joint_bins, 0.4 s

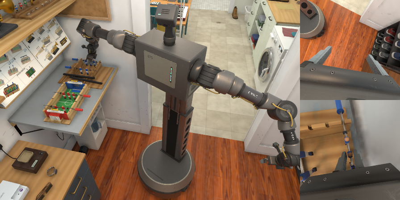R joints 122 79 111 77 31 -10 -11, -4 -875 1016, 1 -46 -89, -89 -42 21, 22. L joints -56 66 14 60 -69 -1 -99, -67 710 902, -41 -17 -90, -54 84 9, 110. Torso joints 940. Base. Camera 893 562 2074, -55 -46 -70, -63 78 -2

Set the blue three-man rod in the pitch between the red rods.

128 128 128 128 128 128 128 0 128 128 128 128 128 128 128 255 128 128 128 128
